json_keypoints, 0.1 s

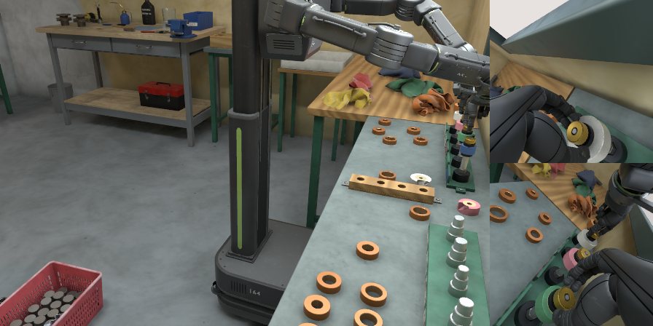R 610 -54 141, 0 0 -100, -3 100 0, 31, tips 13 18 104, 20 61 105, 6 61 106, -9 34 55, -18 33 50. L 609 144 139, 0 0 -100, -39 -92 0, 31, tips 12 -18 104, 20 -61 106, 5 -61 105, -9 -34 55, -18 -34 49. Base. Camera 442 -1351 563, -35 83 -43, 92 39 0
{"right": {"points": [610.1, -53.9, 260.9, 611.0, -79.1, 140.8, 609.7, -28.3, 140.9], "thumb": [12.7, 17.5, 104.5], "index": [19.6, 61.0, 105.3], "middle": [5.7, 60.9, 105.7], "ring": [-8.6, 34.0, 55.4], "little": [-18.2, 33.1, 50.1]}, "left": {"points": [609.3, 144.5, 258.8, 599.1, 120.8, 138.8, 619.2, 167.7, 138.7], "thumb": [12.4, -17.9, 104.0], "index": [20.3, -61.5, 105.8], "middle": [4.9, -61.3, 105.3], "ring": [-8.6, -33.5, 55.0], "little": [-18.4, -33.9, 48.9]}, "base": [0.0, 0.0, 0.000]}

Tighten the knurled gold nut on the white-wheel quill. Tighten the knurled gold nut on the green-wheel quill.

{"right": {"points": [609.7, -54.0, 261.1, 610.6, -79.3, 141.0, 609.3, -28.3, 141.1], "thumb": [12.0, 18.1, 104.5], "index": [19.7, 60.1, 105.2], "ring": [-8.7, 34.0, 55.5], "little": [-17.5, 33.2, 49.3]}, "left": {"points": [610.2, 145.2, 258.1, 600.0, 121.5, 138.2, 620.1, 168.4, 138.0], "thumb": [11.7, -17.7, 104.0], "index": [20.3, -61.4, 105.8], "middle": [4.9, -60.4, 105.2], "ring": [-8.6, -33.3, 55.0], "little": [-18.0, -33.9, 48.1]}, "base": [0.1, 0.0, 0.000]}
